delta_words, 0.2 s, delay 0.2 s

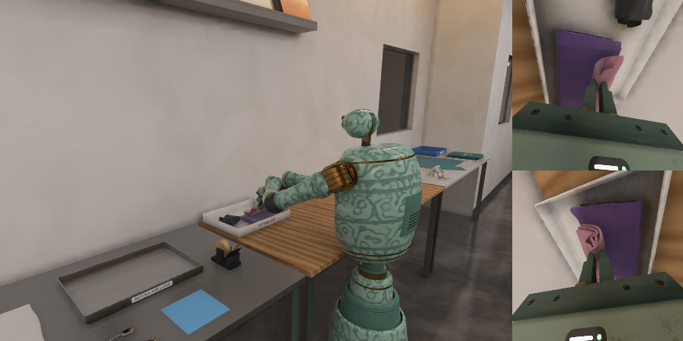R 81 606 1818, -51 79 34, 56 60 -57, 7. L 20 608 1753, -33 79 51, -57 -60 57, 7. Base. Camera 706, 0 22 98, 100 1 0

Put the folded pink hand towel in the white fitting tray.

R right 15 down 32 near 16 tipnear 5 tipright 5 close 3 L right 15 down 32 near 16 tipnear 5 tipright 5 close 2 B500500500
